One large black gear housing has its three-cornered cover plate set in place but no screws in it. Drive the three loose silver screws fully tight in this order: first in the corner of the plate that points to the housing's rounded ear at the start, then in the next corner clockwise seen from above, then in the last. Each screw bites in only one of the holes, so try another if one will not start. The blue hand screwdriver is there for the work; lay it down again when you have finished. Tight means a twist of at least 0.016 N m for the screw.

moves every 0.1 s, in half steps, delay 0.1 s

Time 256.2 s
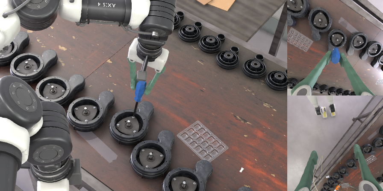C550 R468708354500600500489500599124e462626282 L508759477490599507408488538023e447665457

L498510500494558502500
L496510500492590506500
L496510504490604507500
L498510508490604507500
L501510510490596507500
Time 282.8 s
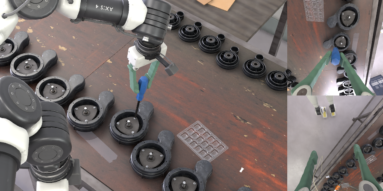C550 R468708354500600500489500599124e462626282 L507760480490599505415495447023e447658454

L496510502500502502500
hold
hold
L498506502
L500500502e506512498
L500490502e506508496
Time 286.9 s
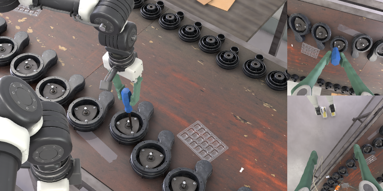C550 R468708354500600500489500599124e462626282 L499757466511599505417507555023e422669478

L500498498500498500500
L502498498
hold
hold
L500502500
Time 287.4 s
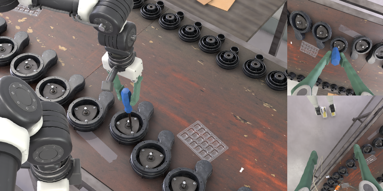C550 R468708354500600500489500599124e462626282 L499757466511599505415507553023e422669479

L500504500
Le500492498
L502504500
L502506500
L500508500
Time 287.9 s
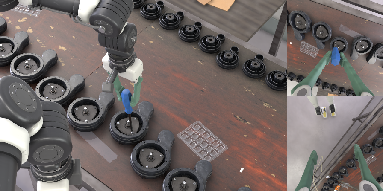C550 R468708354500600500489500599124e462626282 L499759466511599505415507553023e422669478

hold
hold
hold
L502506500502510502500e506492496
L502510500504524502500e506484494
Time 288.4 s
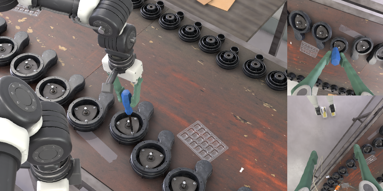C550 R468708354500600500489500599124e462626282 L499759465512599505417507555023e422668478

L504512498506554504500
L506512496510582505500
L506512494512594505500
L504512494510598505500
L500512494510600505500e504494496
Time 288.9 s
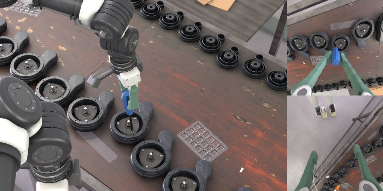C550 R468708354500600500489500599124e462626282 L500759464511599505465499594023e424664476

L500512492512602505500e502496498
L498512492510602505500
L496514494510600505500
L494514494510600505500
L494514498510600505500
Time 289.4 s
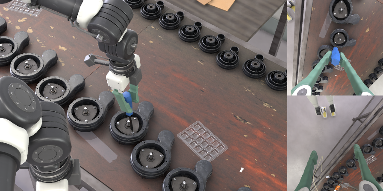C550 R468708354500600500489500599124e462626282 L500759462512599505556489582023e424661475

L492512502510598507500e500494498
L490512507510596507500e496494500
L492512508512596505500e496494500
L495512510512596505500
L496512508512596505500
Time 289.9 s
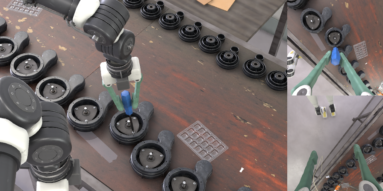C550 R468708354500600500489500599124e462626282 L498760462512599505599488494023e422657475

L496512504512596507500
L496512502512596507500
L496510502510598507500
L496510504510596507500e502492496
L498510504508590506500e502498498
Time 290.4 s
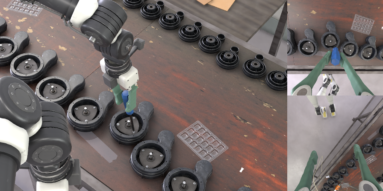C550 R468708354500600500489500599124e462626282 L497760463512599506563497423023e422652473

L500510504508586506500e502498498
L500510502508586506500e504496496
L500510502508590506500e504492494
L500510504510594505500e504488492
L500510504510596505500
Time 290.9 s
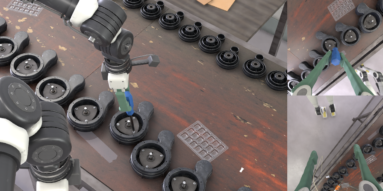C550 R468708354500600500489500599124e462626282 L497760463512599506485507401023e423650472

L502510504510598505500
L502510504510598505500
L502510504510600507500
L504510502510600507500e513488485
L504510502510600507500
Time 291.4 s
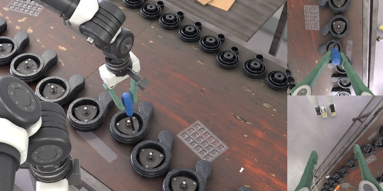C550 R468708354500600500489500599124e462626282 L497760464512599505408513463023e425644467

L502510502510596505500
L500500502506564504500
L498492502502520502500
L500490502496466498500
L498494498492424496500
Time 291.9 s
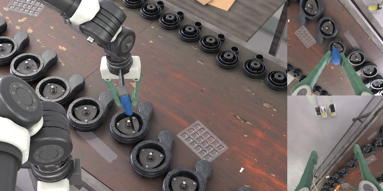C550 R469708355500600500489500599124e462626282 L498759464511599505401512497023e425641465

L496498498490406497500
L496500498490402497500e491524521
L498500498488402495500
L498500500488402495500
L498500498490402497500
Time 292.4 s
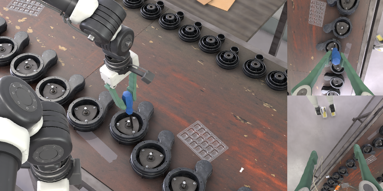C550 R469708355500600500489500599124e462626282 L497759464511599504444510418023e423646470

L498500496490402497500
L500500496490404495500
L500500498490410495500e495524514
L500500498490414497500e498516508
L500502498490416497500
